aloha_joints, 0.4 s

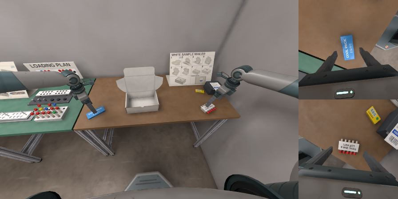R joints 88 71 -101 95 89 -71 -1, 583 -515 92, 9 5 -99, 43 -90 -1, 128. L joints 101 53 -123 98 94 -63 -14, 606 374 74, 2 -3 -100, -82 -57 0, 92. Torso joints 802. Base. Head -4 47. Camera 134 -8 646, 67 -5 -74, -7 -100 0
[1.769, 0.921, -2.155, 1.709, 1.648, -1.099, -0.236, 0.72, 1.543, 1.233, -1.765, 1.656, 1.549, -1.242, -0.025, 1.00, 0.802, 0.000, 0.000, 0.000, -0.070, 0.828]

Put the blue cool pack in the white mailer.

[1.769, 0.920, -2.156, 1.711, 1.645, -1.097, -0.231, 0.72, 1.513, 1.230, -1.779, 1.647, 1.530, -1.202, -0.024, 1.00, 0.802, 0.000, 0.000, 0.000, -0.069, 0.828]
